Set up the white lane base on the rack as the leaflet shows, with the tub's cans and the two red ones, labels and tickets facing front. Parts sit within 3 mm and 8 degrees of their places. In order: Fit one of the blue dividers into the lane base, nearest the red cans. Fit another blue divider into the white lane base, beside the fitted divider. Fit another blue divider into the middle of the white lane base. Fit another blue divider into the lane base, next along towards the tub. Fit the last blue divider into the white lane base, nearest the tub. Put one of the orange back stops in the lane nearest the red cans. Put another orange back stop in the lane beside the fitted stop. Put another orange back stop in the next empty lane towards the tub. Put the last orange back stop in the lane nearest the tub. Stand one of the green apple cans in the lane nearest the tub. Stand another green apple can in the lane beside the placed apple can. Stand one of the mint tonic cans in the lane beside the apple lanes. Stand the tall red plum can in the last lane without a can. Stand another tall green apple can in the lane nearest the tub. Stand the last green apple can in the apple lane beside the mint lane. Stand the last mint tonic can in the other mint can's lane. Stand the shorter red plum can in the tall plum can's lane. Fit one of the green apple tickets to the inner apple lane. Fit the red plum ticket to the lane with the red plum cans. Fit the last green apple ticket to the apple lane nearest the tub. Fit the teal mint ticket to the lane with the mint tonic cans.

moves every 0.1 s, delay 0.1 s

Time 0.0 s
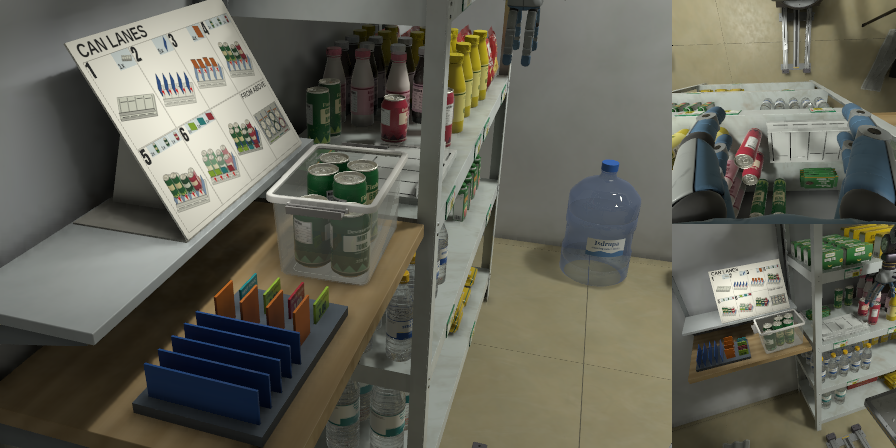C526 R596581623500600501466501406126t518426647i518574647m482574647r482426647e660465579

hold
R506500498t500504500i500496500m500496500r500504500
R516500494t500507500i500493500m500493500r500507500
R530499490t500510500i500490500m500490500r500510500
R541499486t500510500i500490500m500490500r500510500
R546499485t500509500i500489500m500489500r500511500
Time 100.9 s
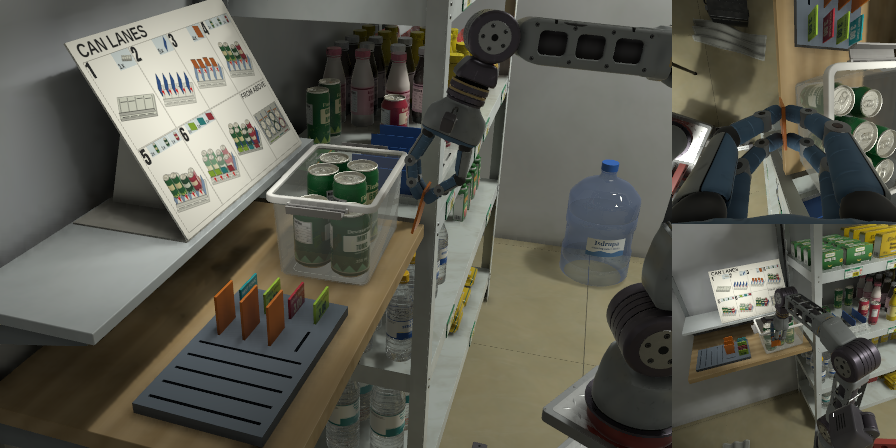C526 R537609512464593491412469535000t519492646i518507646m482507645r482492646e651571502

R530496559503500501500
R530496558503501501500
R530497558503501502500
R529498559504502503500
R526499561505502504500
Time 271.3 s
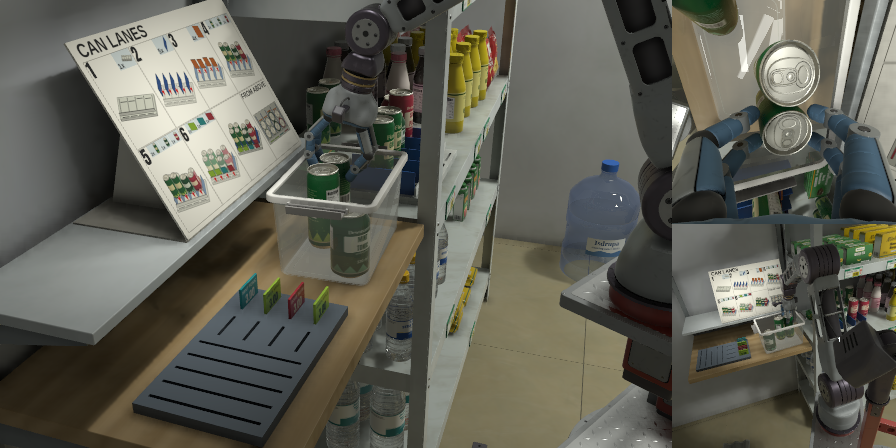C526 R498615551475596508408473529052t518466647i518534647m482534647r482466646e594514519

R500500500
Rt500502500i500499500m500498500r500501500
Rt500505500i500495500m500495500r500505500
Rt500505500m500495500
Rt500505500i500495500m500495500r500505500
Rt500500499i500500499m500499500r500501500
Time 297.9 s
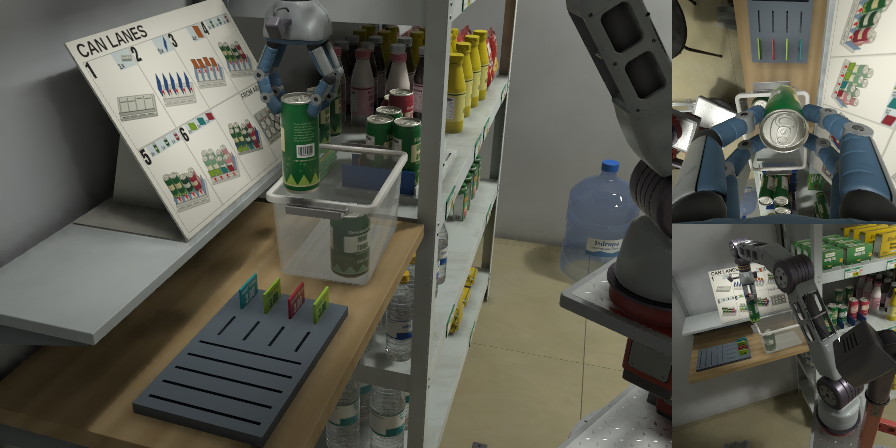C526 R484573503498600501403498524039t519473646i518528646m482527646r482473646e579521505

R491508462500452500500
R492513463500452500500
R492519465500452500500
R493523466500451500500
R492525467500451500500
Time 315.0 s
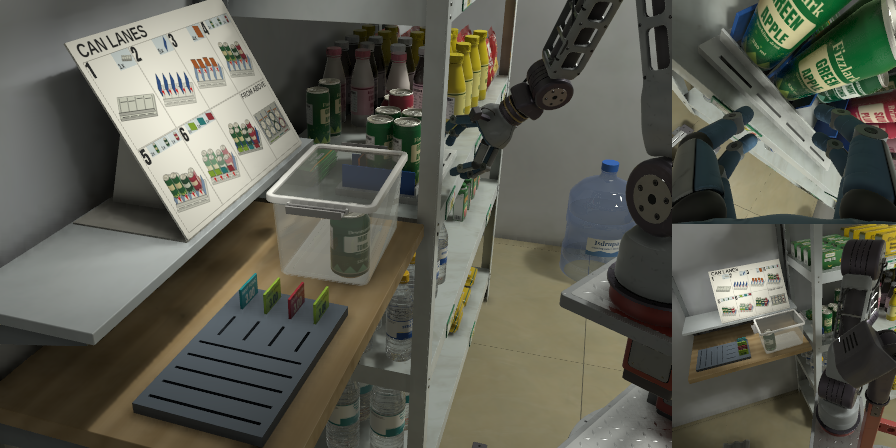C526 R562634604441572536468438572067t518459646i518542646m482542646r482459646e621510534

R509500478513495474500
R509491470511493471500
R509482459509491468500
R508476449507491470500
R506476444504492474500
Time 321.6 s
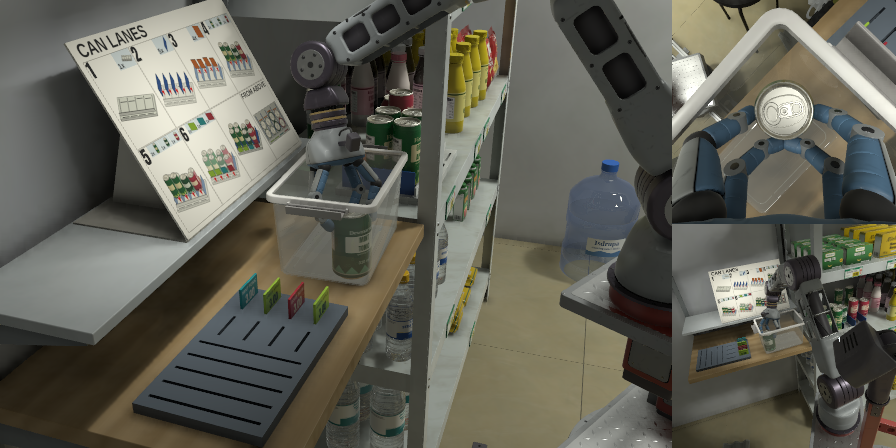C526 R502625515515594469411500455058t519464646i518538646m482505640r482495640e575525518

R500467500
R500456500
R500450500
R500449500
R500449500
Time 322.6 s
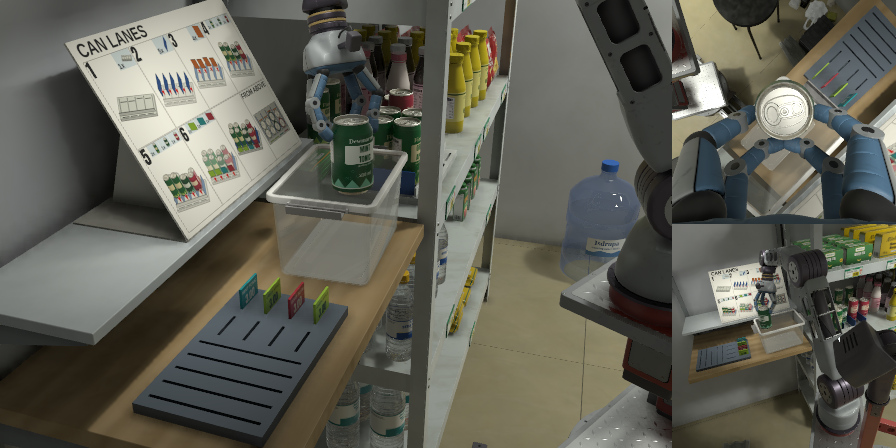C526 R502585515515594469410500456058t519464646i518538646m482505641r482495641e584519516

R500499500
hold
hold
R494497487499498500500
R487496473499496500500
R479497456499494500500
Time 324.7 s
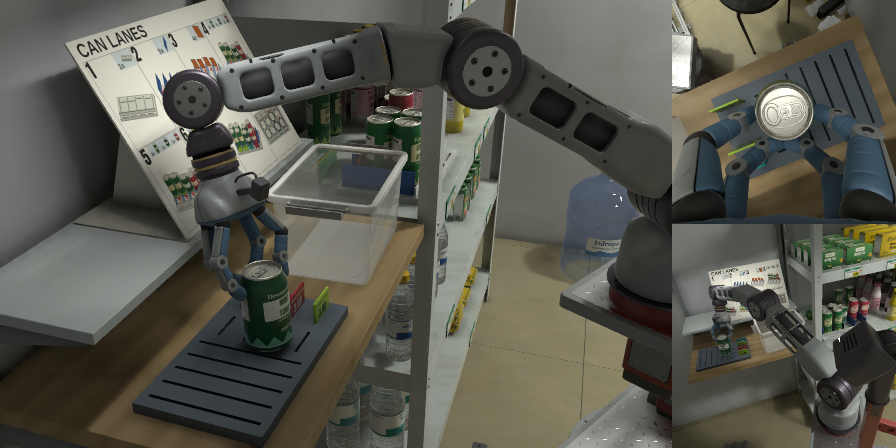C526 R469622460526594476433500426058t518464646i518538646m482505641r482495642e545556491

R500501500i502461488
Ri502462488
Ri502461488
R500502500t500514497i501480496m500491496r500509495
Rt500499500i500499500m500499500r500501500
Ri500501500m500501500r500499500
hold
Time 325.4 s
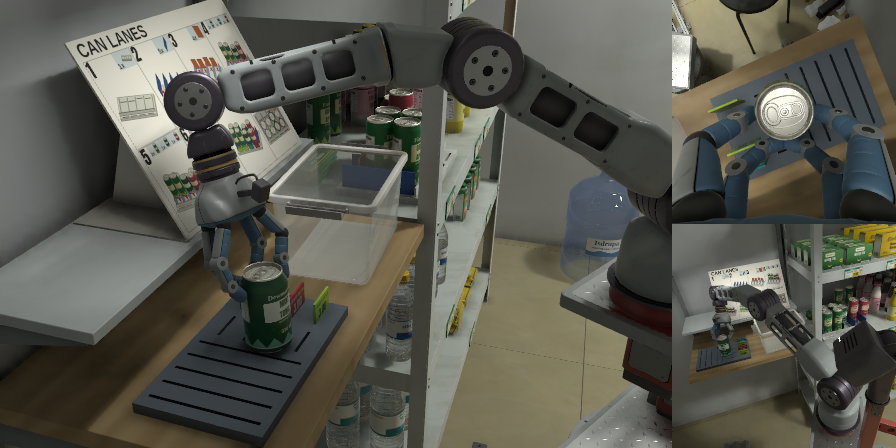C526 R469622460526594476433500426061t519462646i518539646m482506642r482494642e545556491

Rt499500500i500501500m500501500
Rt500499500r500499500
Rt500495500i500504500m500505500r500495500
Rt500492500i500507500m500516503r500484503
Rt500490500i500510500m500525504r500476504
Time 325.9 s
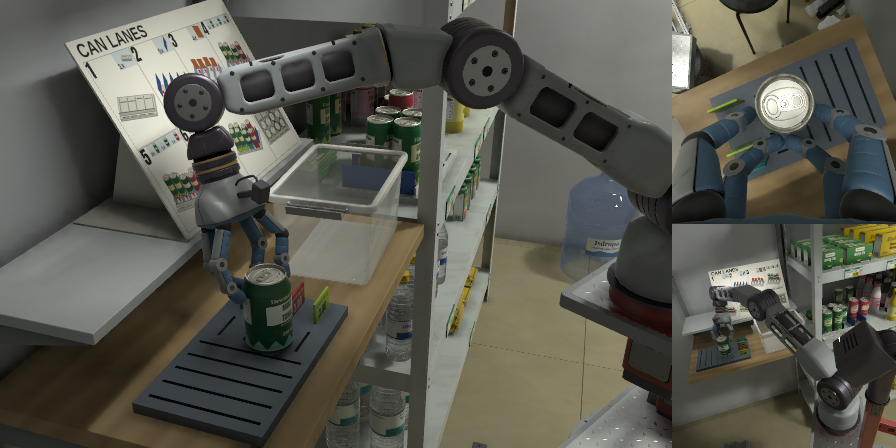C526 R469622460526594476433500426067t518459646i518542646m482509642r482491642e545556491

Rt500490500i500510500m500529504r500472504
Rt500495500i500506500m500524502r500476502
Ri500502500m500516501r500483500
Rt500502500i500499500
Ri500498500r500495500
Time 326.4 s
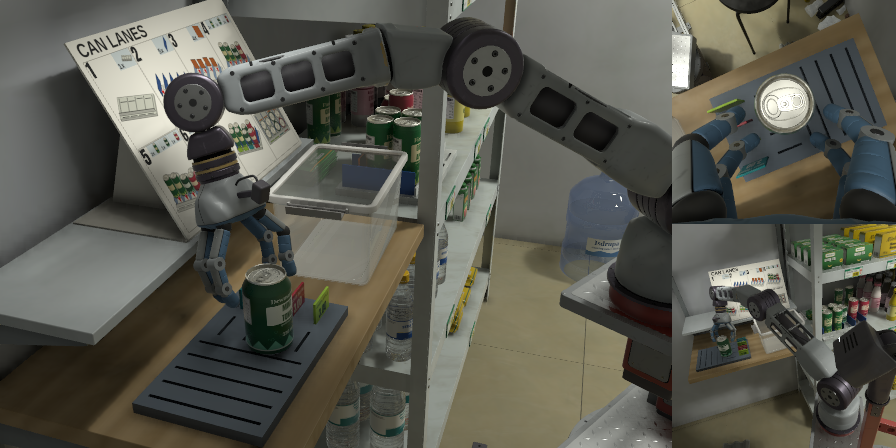C526 R469622460526594476433500426087t518449646i518552646m482541646r482459647e545556491

R500493500t500503500i500497500
R500481500t500503500i500497500
R501472500500503502500t500503500i500497500
R502469500501509504500i500497500
R505474500501518507500i500497500
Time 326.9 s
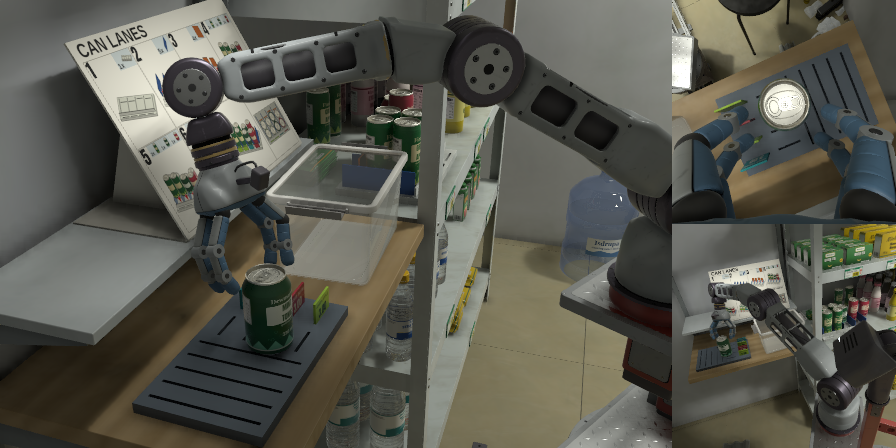C526 R469615460524594475431499428079t518453646i518549646m482545647r482454647e548552491

R509484500501526511500i500497500
R513492500500532514500
R515497498500534516500
R514501496500535517500
R513502495499536517500
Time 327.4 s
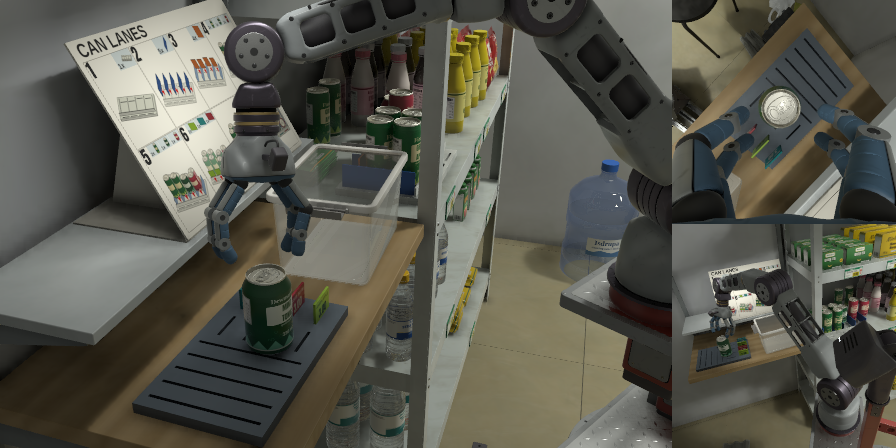C526 R473609460495596472408484464076t518454646i518546646m482545647r482454647e567531494

R511503495498535517500
R510505495496533516500
R508506496494531516500
R506507500489527515500
R506507502485523515500
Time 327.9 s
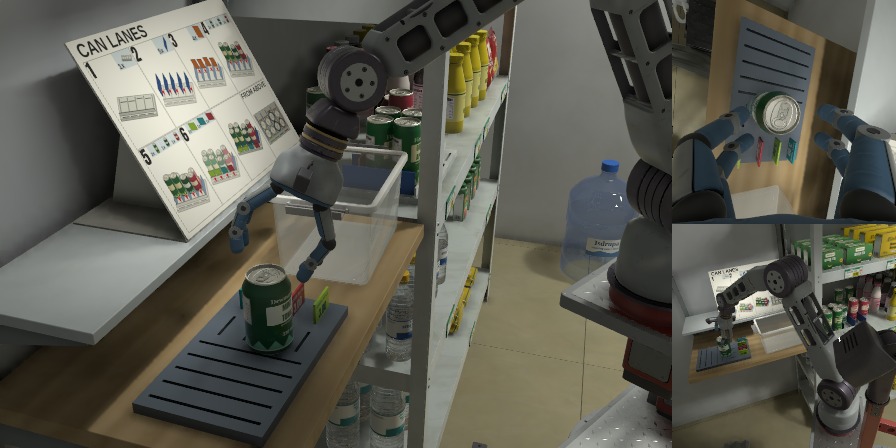C526 R477611458451586483414456525075t518454646i518545646m482545647r482454647e590516492

R507509506482521514500
R511512507477520515500
R512514510473518515500
R512514511471515514500
R509514509470511511500
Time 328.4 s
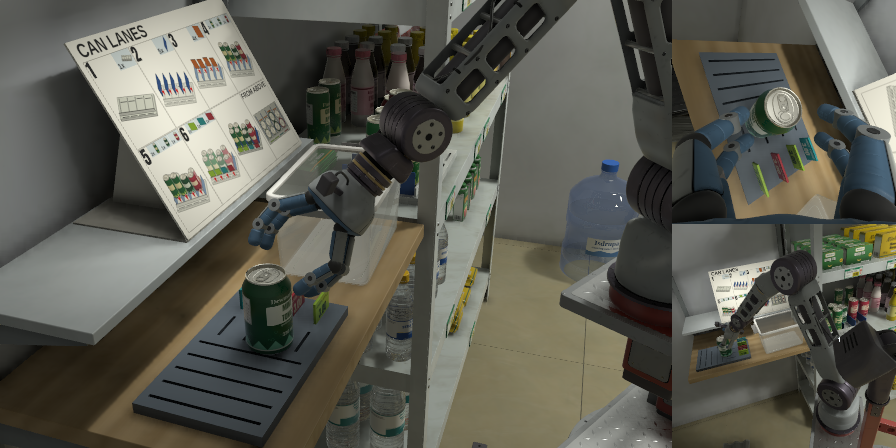C526 R481616461425562476442456568075t518454646i518545646m482545647r482454647e595514495

R506515506467506507500
R502515504465502503500
R498513501470499501500
R495509498477498500500
R496505498487498500500
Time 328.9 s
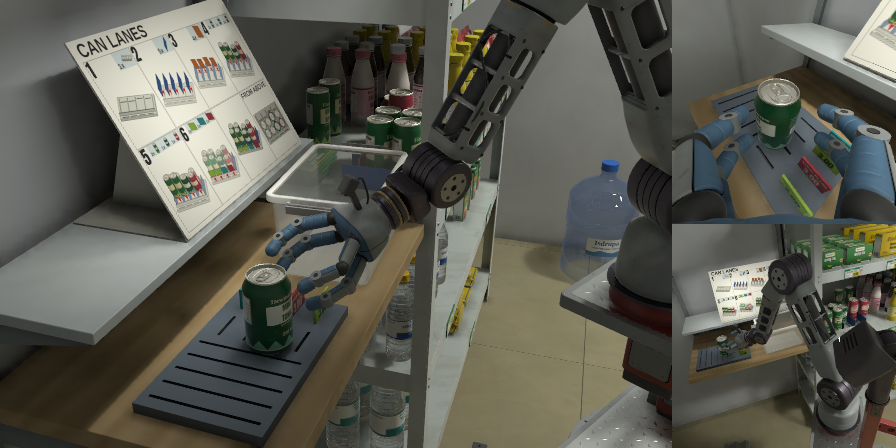C526 R483622462419539457450491586075t518454646i518545646m482545647r482454647e585518498

R498502499
hold
hold
hold
R501499497500506500500
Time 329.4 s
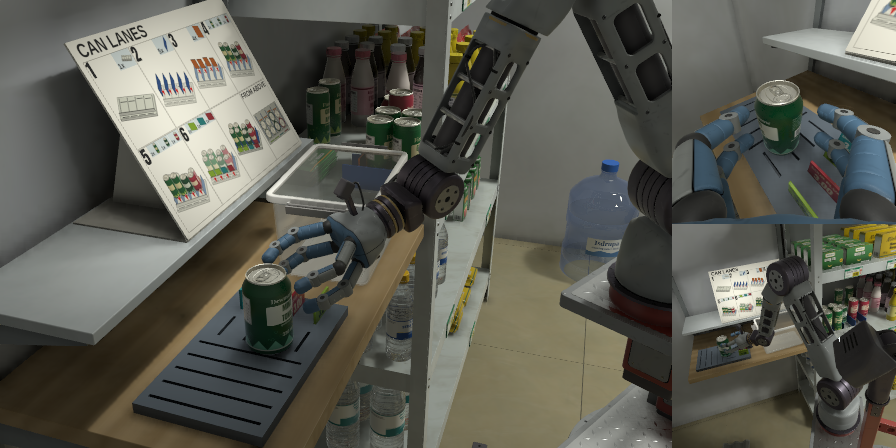C526 R482623461419534451448500586075t518454646i518545646m482545647r482454647e580521498

R504499494500513501500
R509498489500518500500
R511499488501521500500
R507501489501518500500
R500503492500513500500
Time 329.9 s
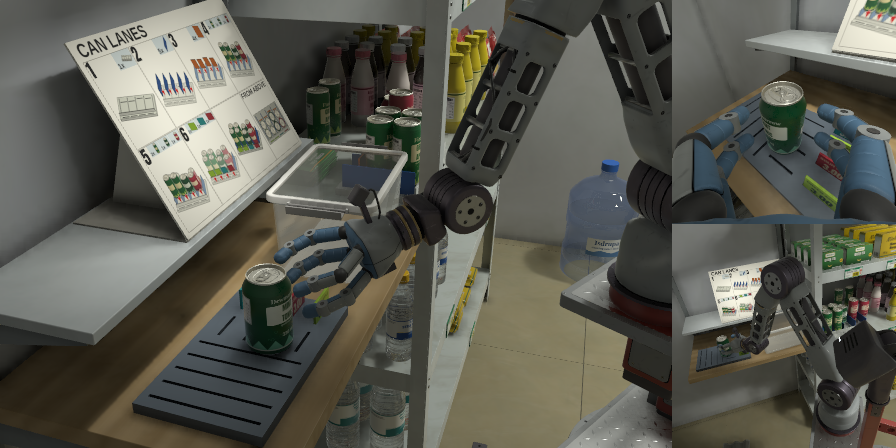C526 R485622457409533475474500597075t518454646i518545646m482545647r482454647e586519488

R496502497500507500500
R498501498
hold
hold
R493502499
R487503498
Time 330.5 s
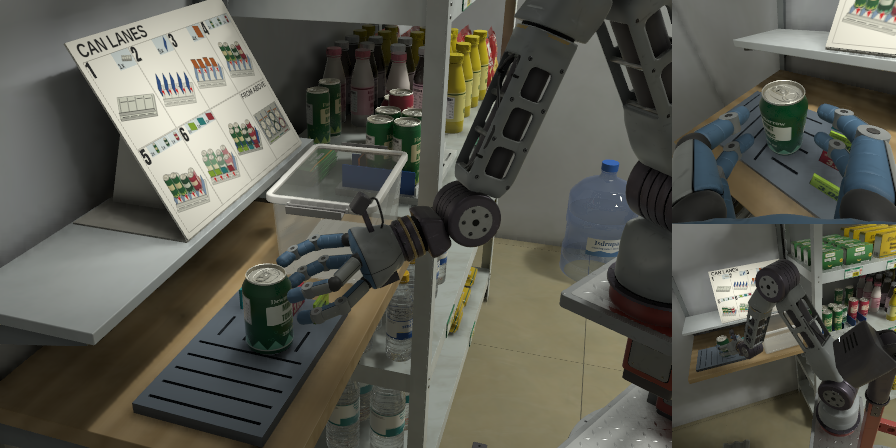C526 R484623457408533481480500598075t518454646i518545646m482545647r482454647e585520486

R484503497
R486502497
R487503497
R488502497
R492501498
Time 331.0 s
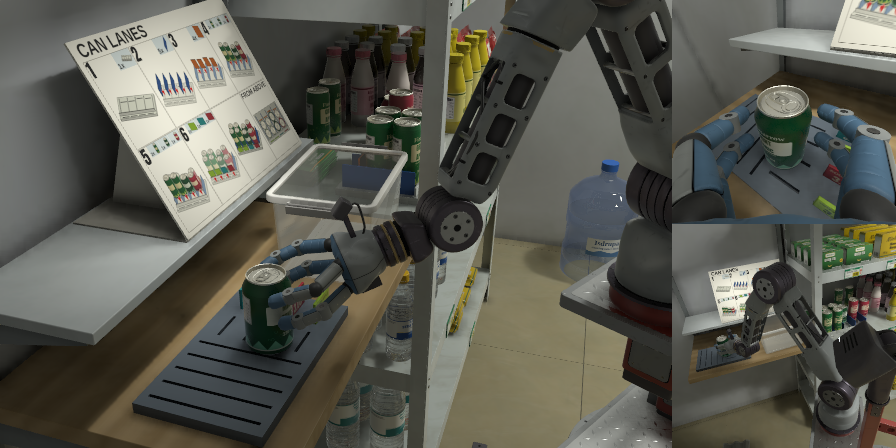C526 R477624456408533481480500598075t518454646i518545646m482545647r482454647e581523485

hold
hold
Rt500502500i500498500m500498500r500502500
Rt500505500i500495500m500495500r500505500
Ri500495500
Rt500505500i500495500m500495500r500505500
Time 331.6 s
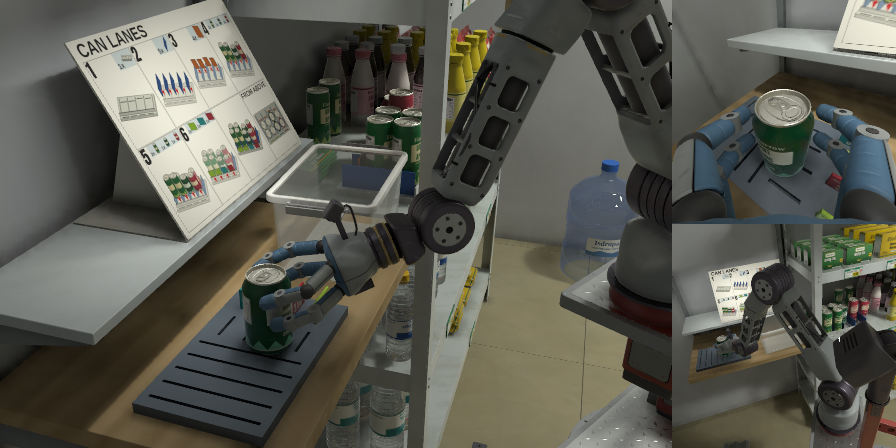C526 R475624455408533481480500598068t518458646i518542646m482541647r482458647e579524485

Rt500505500i500495500m500495500r500505500
Rt500505500i500495500m500495500r500505500
Rt500505500i500495500m500495500r500505500
Ri500494500m500494500r500506500
Rt500514498i500480496m500480496r500520496
Rt500523495i500467491m500467491r500533491
R500499500t500526493i500464488m500463488r500537488
R501494500i500465489m500464489r500536489
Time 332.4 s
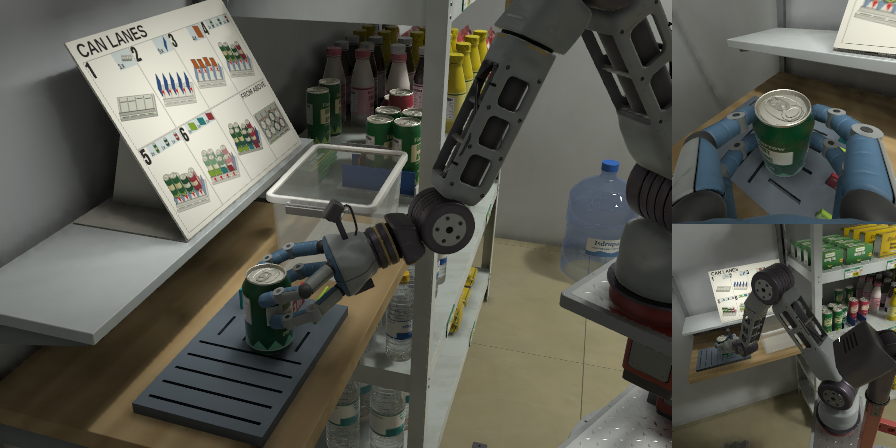C526 R475624455408534481480500598057t518463647i518537646m482536646r482463646e579523485

R502487501
R502483501
R502484501
R502490500
hold
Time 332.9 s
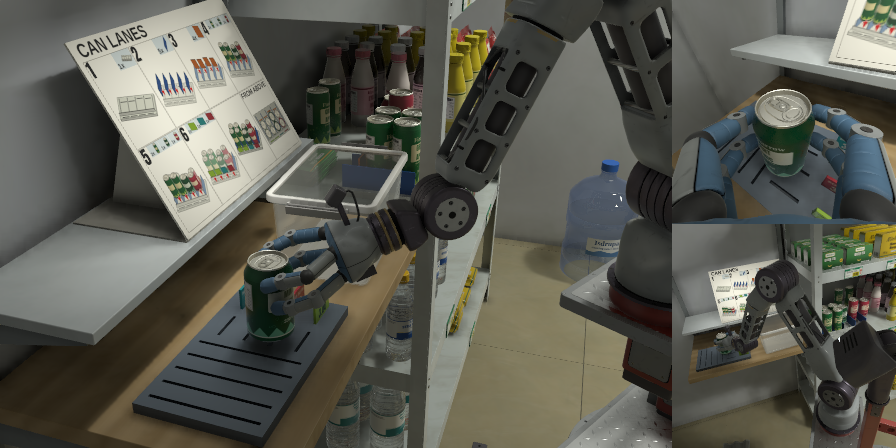C526 R476618456408533481480500598057t518463646i518537646m482536646r482463646e584520487

hold
hold
R510491507499496499500
R521482515498492499500
R534472525497488498500
R541470529498486497500
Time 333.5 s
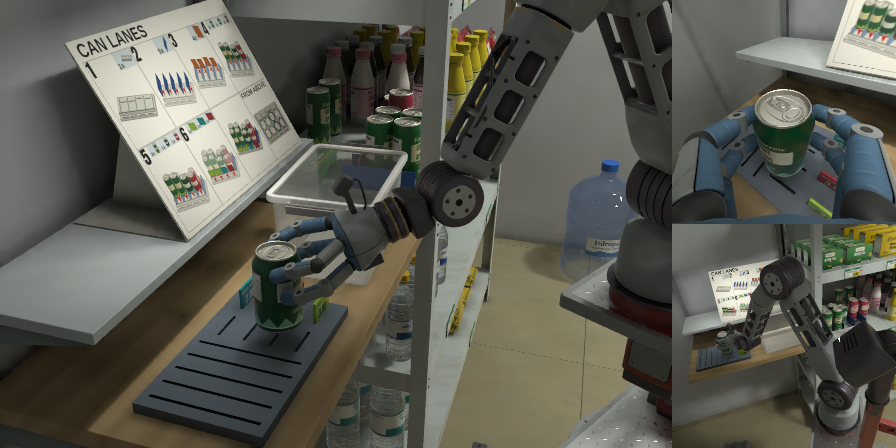C526 R480615458409534476475501597057t518463646i518537646m482536646r482463646e589517490

R547467534498485497500
R548470535498486497500
R549473536498486496500
R549474537498487496500
R547477541499489496500
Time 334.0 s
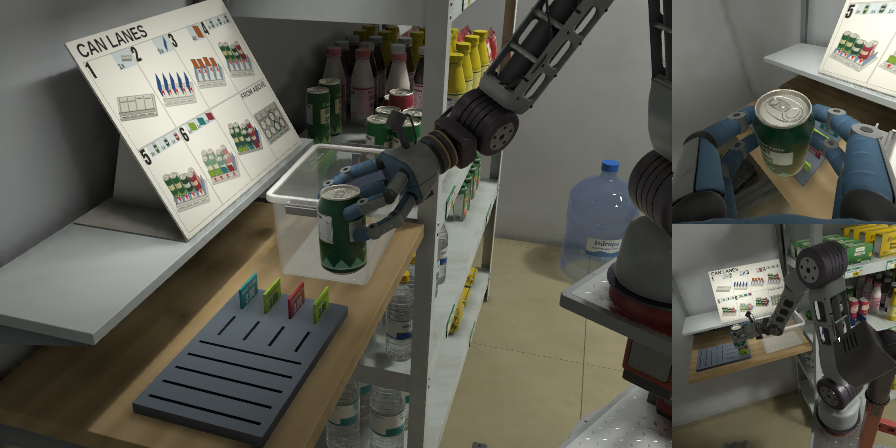C526 R506600474421538452450507587057t518463646i518537646m482536646r482463646e622506506

R545481544500490496500
R541487550501492496500
R537492554501494497500
R533496557
R532500557501499499500
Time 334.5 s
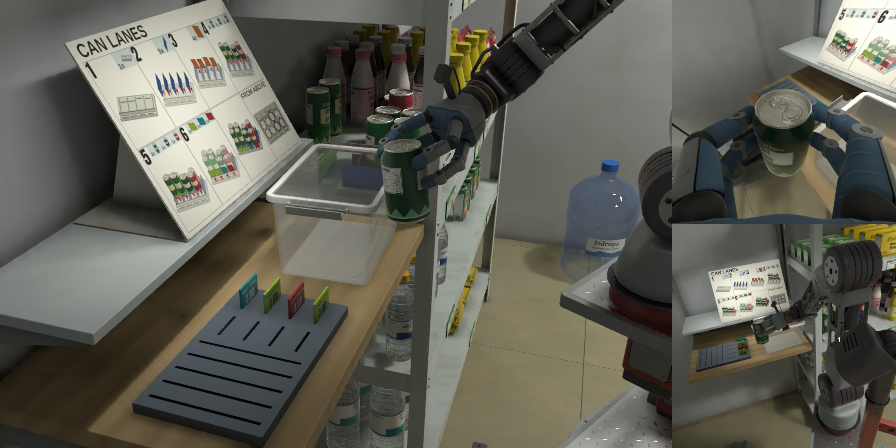C526 R528593498431542441439510579057t518463646i518537646m482536646r482463646e637506505

R533503557502500500500
R534506557502501501500
R534508556501502501500
R534510555501503501500
R534510555501504502500
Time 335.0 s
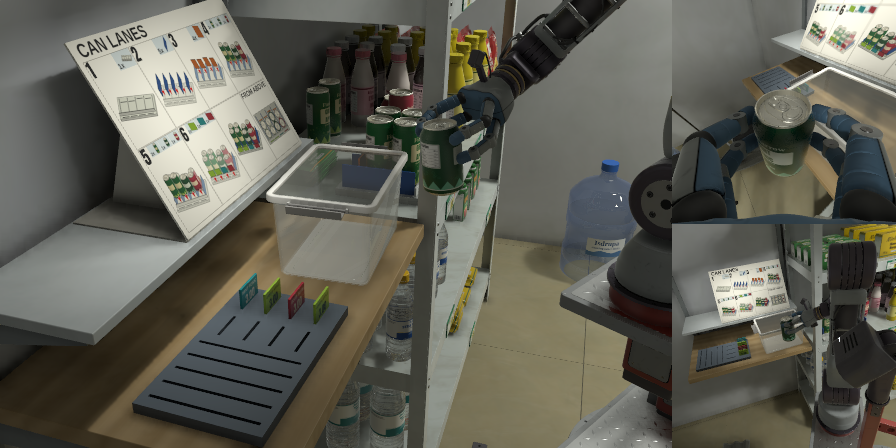C526 R545596525429542443440508580057t518463646i518537646m482536646r482463646e633506508

R534511556501505502500
R532512557501505501500
R529513558501505501500
R523513560501505502500
R518514562500505502500
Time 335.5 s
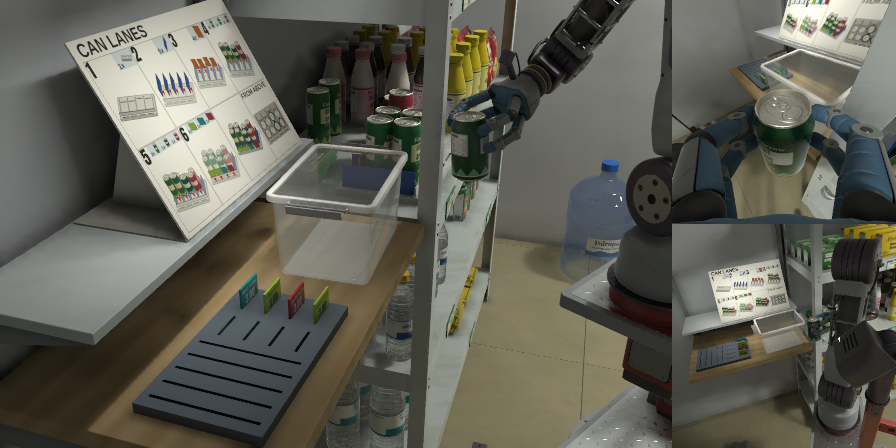C526 R561602553424541450447505585057t518463646i518537646m482536646r482463646e628508526

R513514564500504501500
R509514565501504501500
R506514565501505501500
R503515565501505502500
R499515565501505502500
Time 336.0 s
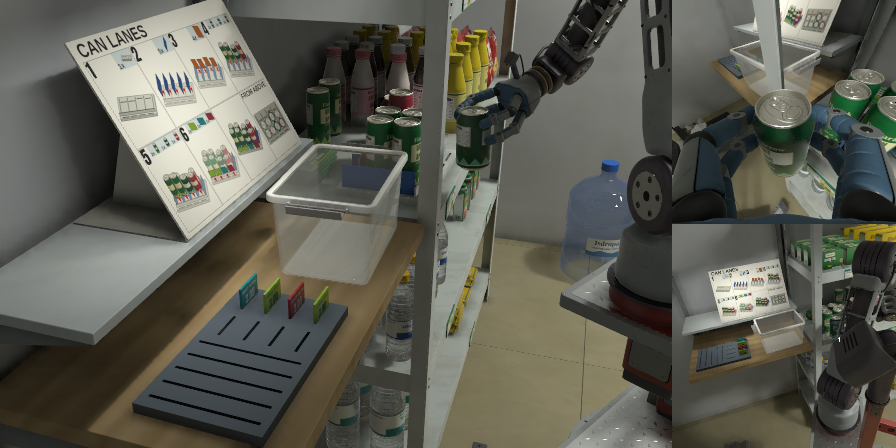C526 R567609585420540456453503588057t518463646i518537646m482536646r482463646e627516552

R495514565501505502500
R490514563500505502500
R486513559500505503500
R483511547500505503500
R484507533
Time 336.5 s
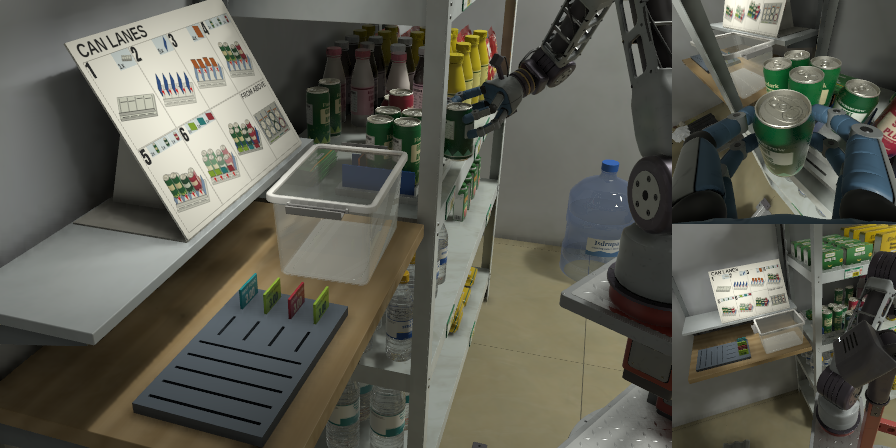C526 R563616615415537462459501591057t518464646i518537646m482536646r482463646e625529572

R490504517501502501500
R496501507
hold
hold
hold
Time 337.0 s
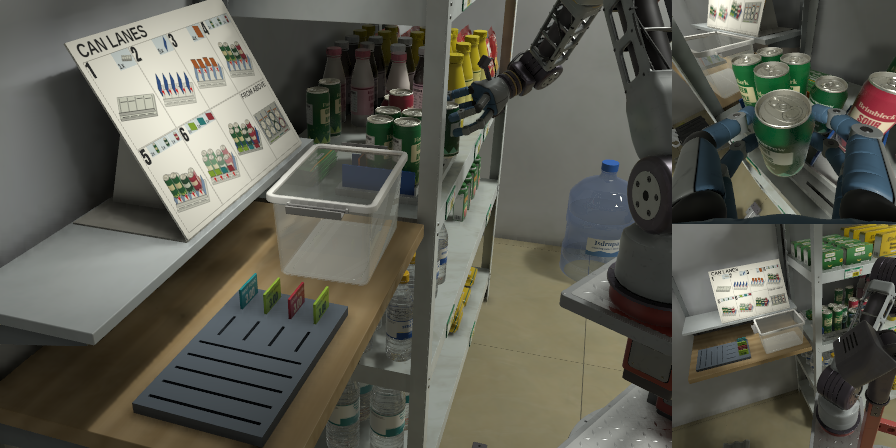C526 R559617622414536464461500592057t518463646i518537646m482536646r482463646e624532575

R491500503
R482501506
R475503508
R476502508500500501500
R479502506
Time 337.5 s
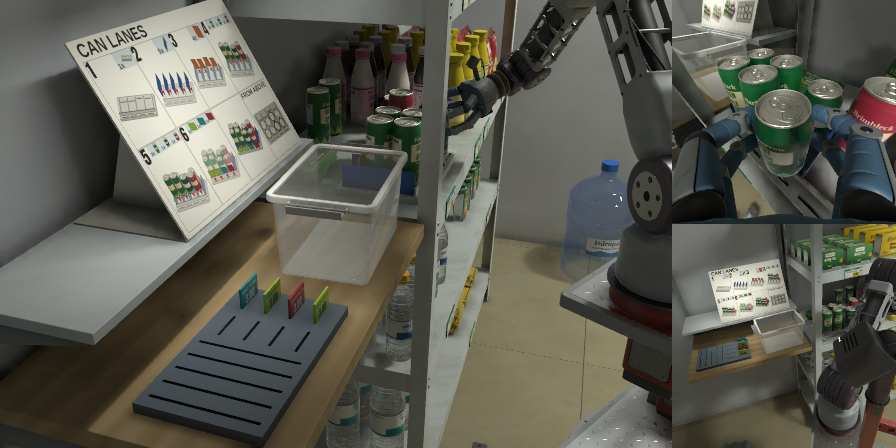C526 R551618624414536464461500592057t518463646i518537646m482536646r482463646e619534577

R485502505
R490505504
R494509503
R498511501
R500512500
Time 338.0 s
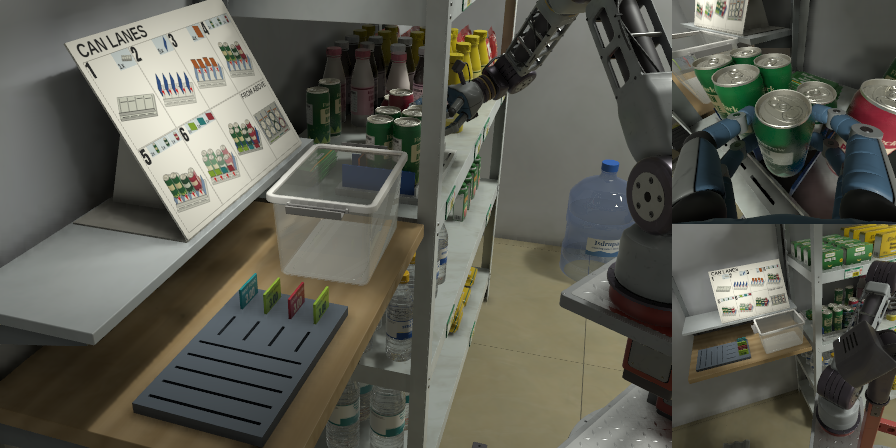C526 R546621626414535464461500592057t518463646i518537646m482536646r482463646e617537579

R501511500
R500509500
R500504500
hold
hold
R500502500t500513498i500481497m500481497r500518497
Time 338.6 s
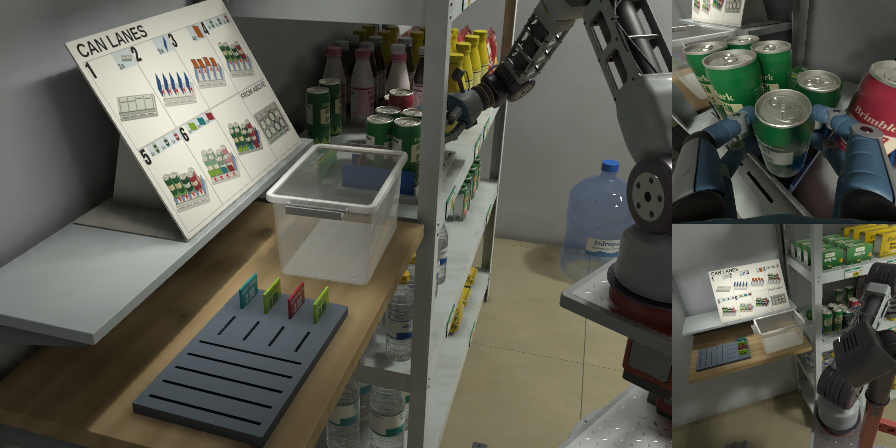C526 R546625626414535464461500592059t518463646i518537646m482537647r482462646e616539581

Rt499500500i500499500m500499500r500501500
Rt500499500i500501500m500501500r500499500
hold
Rt501500500i500501500m500501500r500499500
Rt500499500
Rt500496500i500504500m500504500r500496500
Rt500496500m500504500
Rt500497500i500504500m500503500r500498500
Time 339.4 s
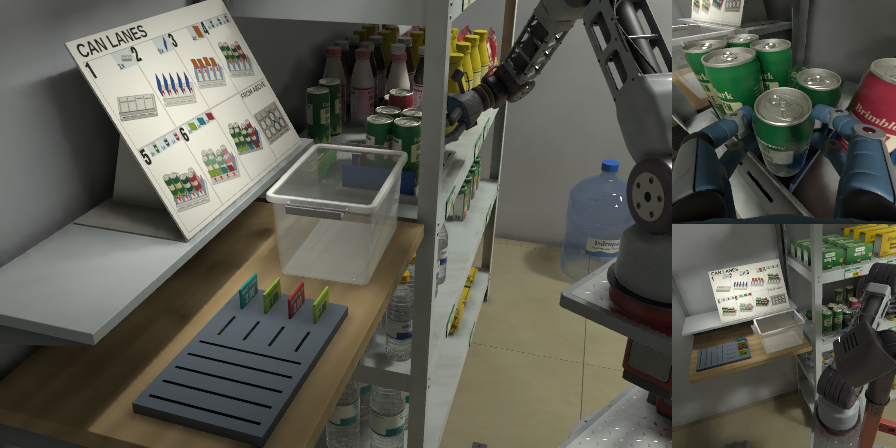C526 R546625626414535464461500592065t519459647i518540646m482540647r482459646e616540582

Rt500499500i500504500m500501500
R504499501
R511497504
R519494508i500500501
R525491512i500499500
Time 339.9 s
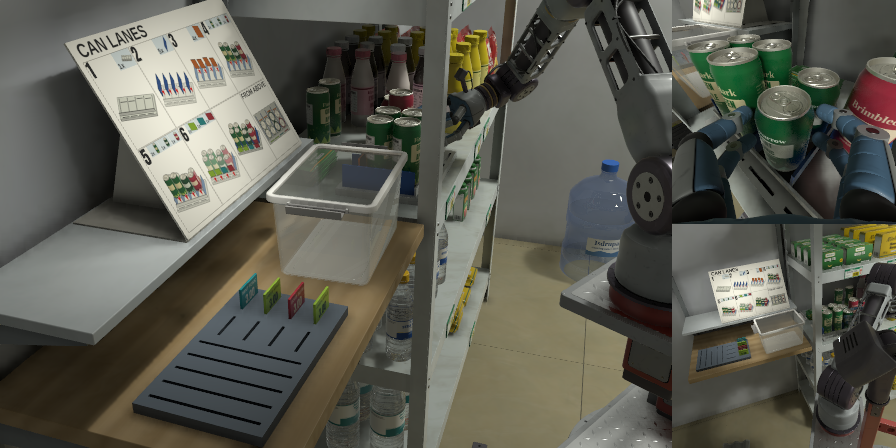C526 R550624628414535464461500592071t519457646i518544646m482542647r482458646e618539582

R525490520500504501500t500497500i500501500m500503500r500497500
R521491533499510502500
R510496544499517503500
R498500552500522503500
R489503554501524503500
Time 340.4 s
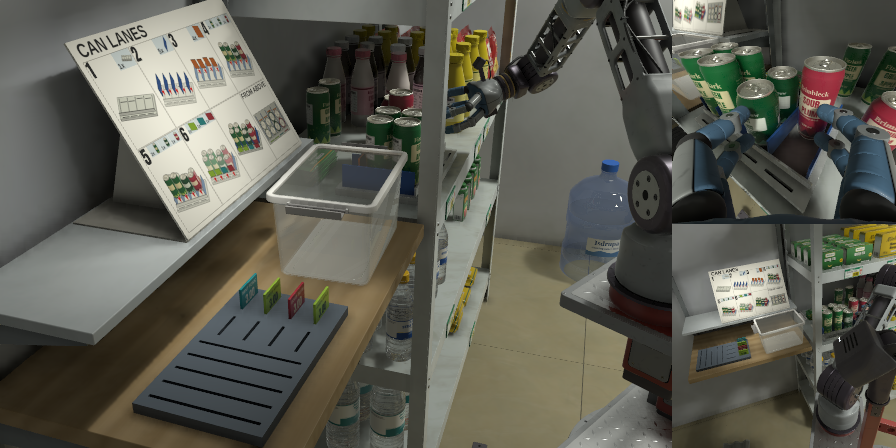C526 R558621642408533478476500597074t519455646i518545647m482545647r482455646e624540584

R485502555501526502500
R482505553500526501500
R479510549500525499500
R478514540499521497500
R478513526499516497500
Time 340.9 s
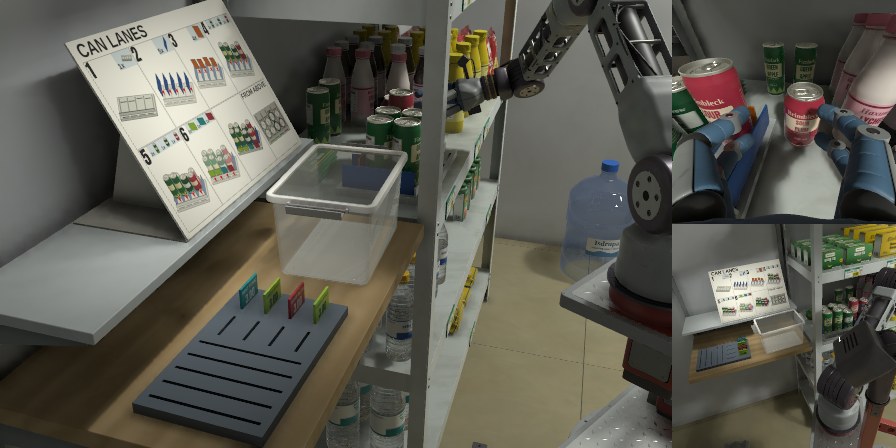C526 R550624670407531517517499598075t519454646i518545646m482545646r482455646e621544587

R484510514499510498500
R491506505
hold
R499500499
hold
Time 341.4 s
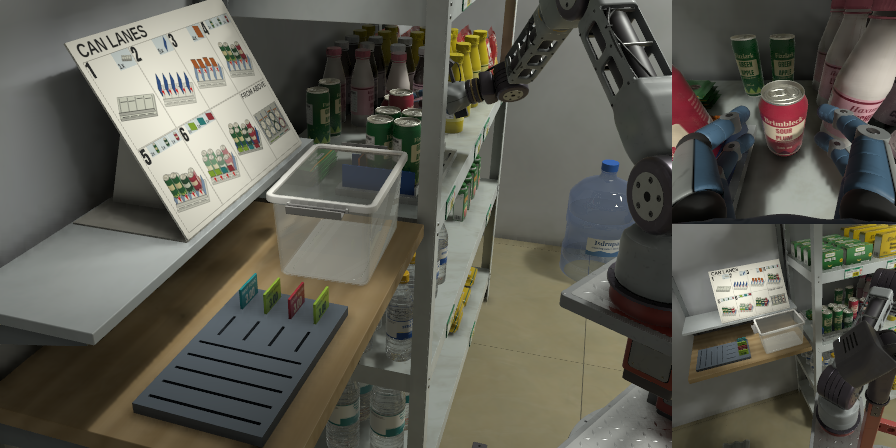C526 R545627676410534527529500596075t519454646i518545646m482545646r482455646e617546588

hold
hold
R494501502
R487503504
R484504505
R486502504
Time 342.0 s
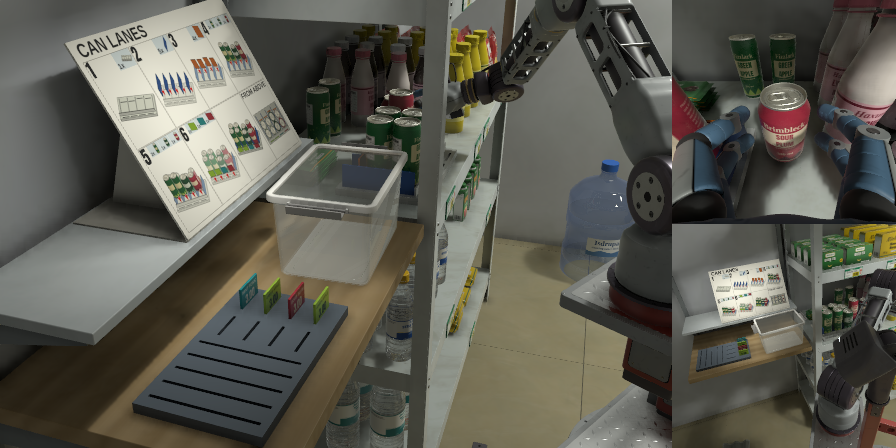C526 R541628676410534527529500596075t519454646i518545646m482545646r482455646e615547588

R487502504
R488502503
R493502502
R497500501500500500500
hold
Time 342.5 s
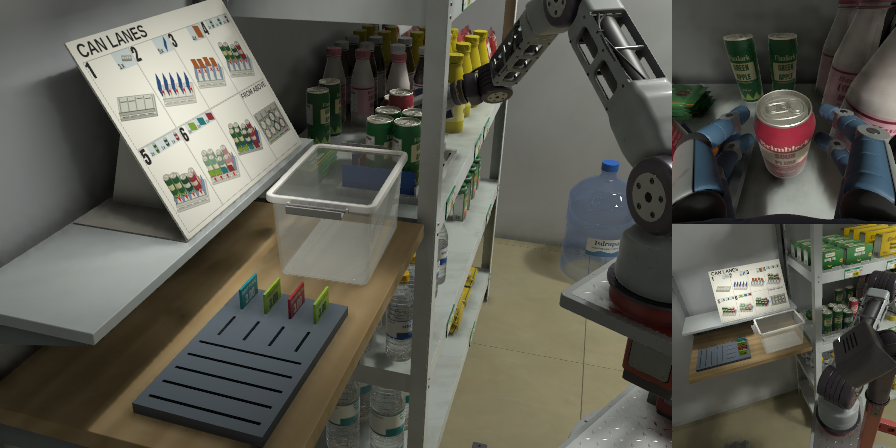C526 R536629678410534527529500596075t519454646i518545646m482545646r482455646e612550589

R500500500t500502500i500498500m500498500r500502500
Rt500505500i500495500m500495500r500505500
Rt500505500
Rt500505500i500495500m500495500r500505500
Rt500505500i500495500m500495500r500505500
Rt500505500i500495500m500495500r500505500
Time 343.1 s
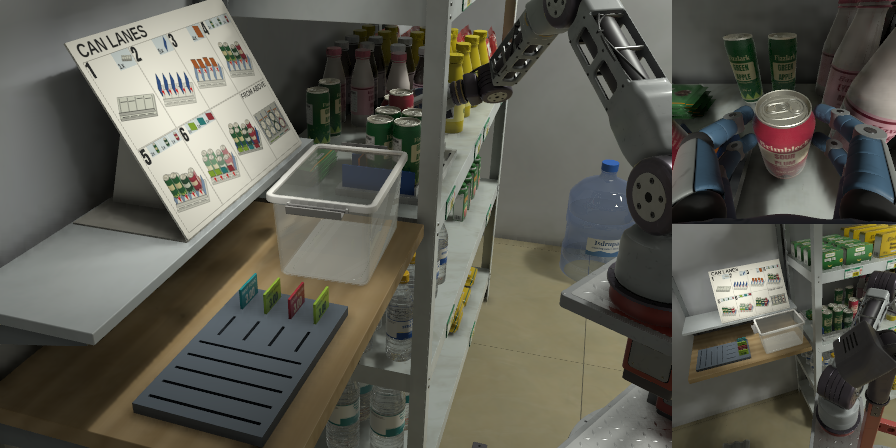C526 R536629678410534527529500596064t519460647i518540646m482540647r482460646e612550589

Rt500505500i500495500m500499500r500505500
Ri500493499m500493499r500507499
Rt500514497i500479496m500479496r500521496
Rt500523494i500467491m500466491r500533491
R501499500t500525493i500464489m500463489r500536489
R506497498
R513495495
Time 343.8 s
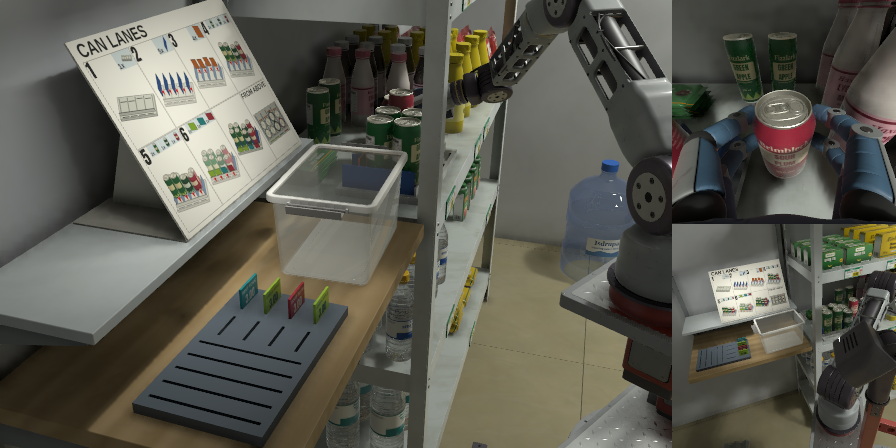C526 R537629678410534527529500596056t519464646i518537646m482537646r482463646e612549589

R525494491500501500500
R534495487
R539496485500502500500
R540498484
R540499484500501500500
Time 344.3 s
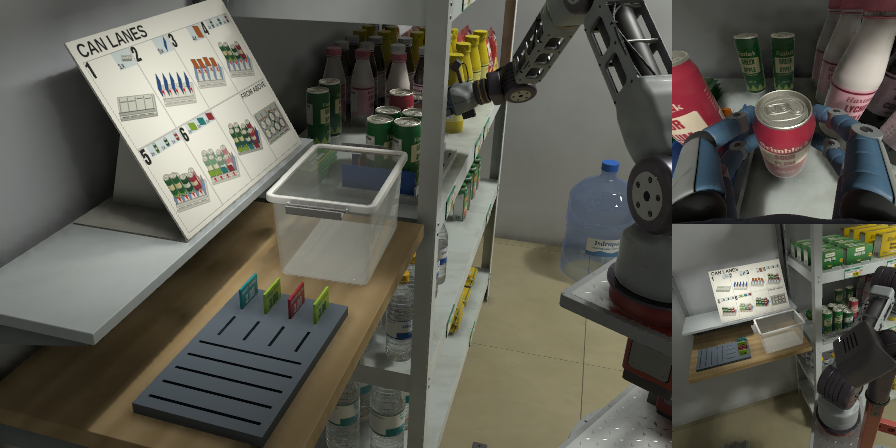C526 R553627671411534529531500595056t519464646i518537646m482537646r482463646e621542585

R539500484500501500500
R538500485
R535502487500501500500
R525504491
R513506494
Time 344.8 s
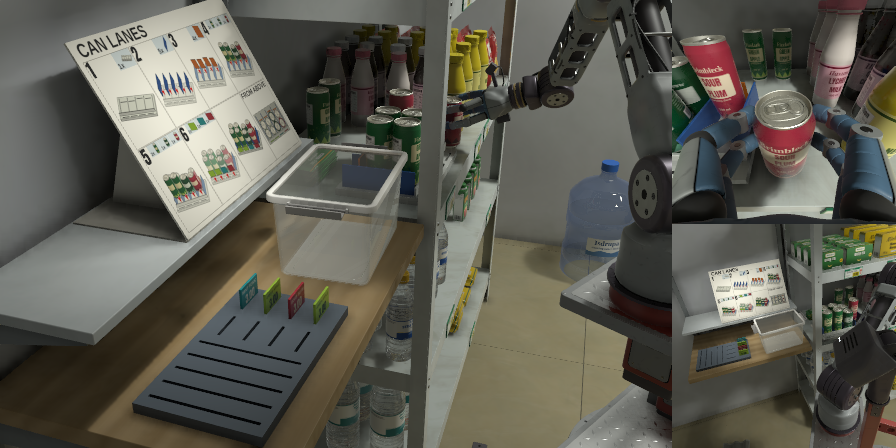C526 R571628664411534531533500594056t519464646i518536646m482537646r482463646e630537581

R505504498
hold
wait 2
R500501500t500512498i500481497m500481497r500519497
Rt499500500i500499500m500499500r500501500
Rt500499500i500501500m500501500r500499500
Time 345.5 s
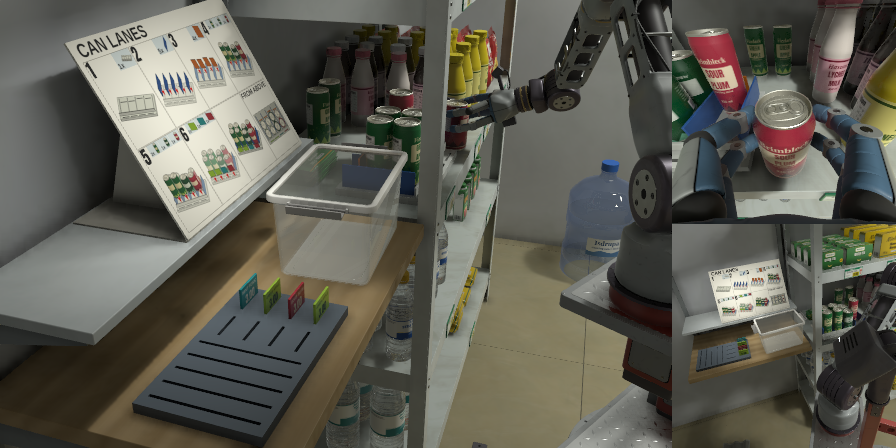C526 R572629664411534531533500595057t519464646i518537646m482537646r482463646e630537582

hold
Rt501500500i500501500m500501500r500499500
Rt500499500
Rt500495500i500504500m500504500r500496500
Rt499492500i500507500m500507500r500493500
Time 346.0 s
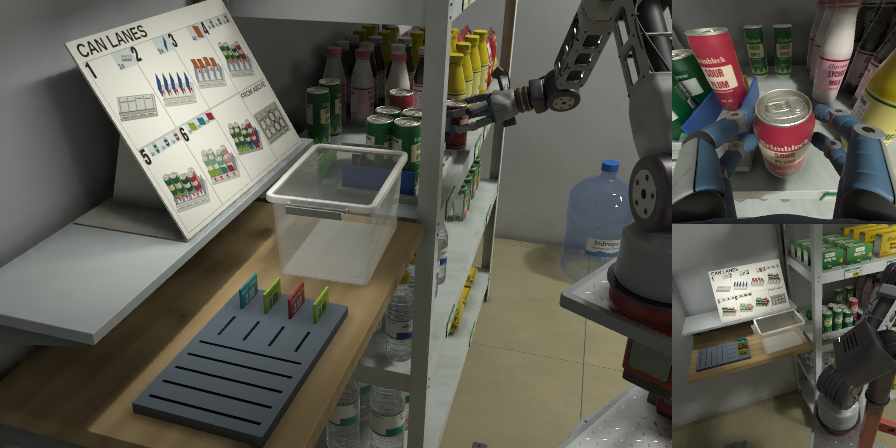C526 R572629664411534531533500595064t519460646i518540647m482540646r482460646e630538582

Rm500506500r500494500
Rt500497500i500504500m500503500r500497500
Ri500501500
hold
R505499498
R514496495
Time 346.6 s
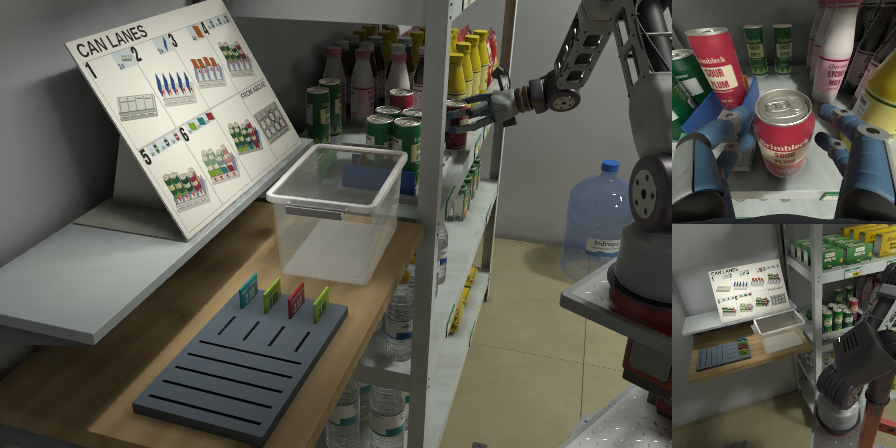C526 R572629663411534531533500595075t519454646i518546647m482545647r482455646e631537582

R520495496500495500500
R520495500500485501500
R516497506500476501500
R512498511500470500500
R507498515500468500500
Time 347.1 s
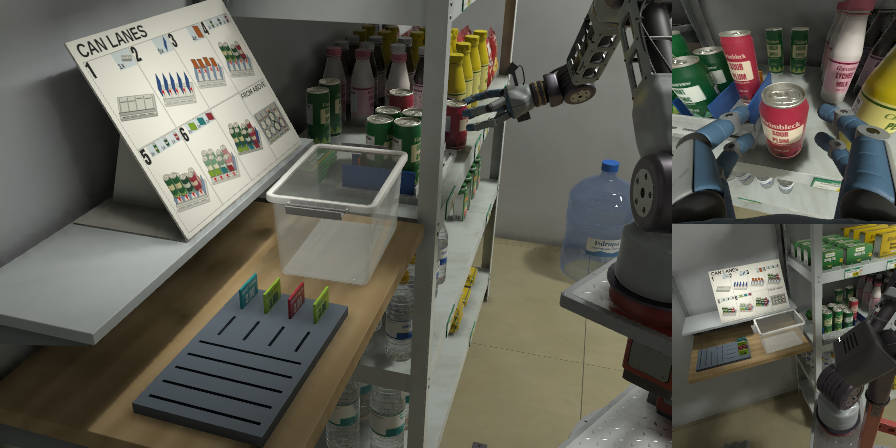C526 R580627663406533510511500599075t519454646i518546647m482545647r482455646e636541585

R504499519500469500500
R501499517500472500500
R495502510500477500500
R492503503500483500500
R493502501500491500500
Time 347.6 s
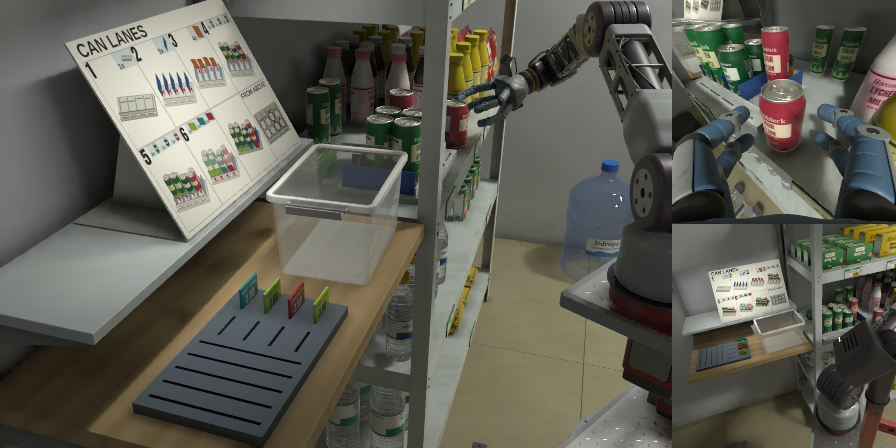C526 R581627668414535464461500592075t519454646i518546647m482545647r482455646e634570604

hold
hold
hold
R494501497
R488502494
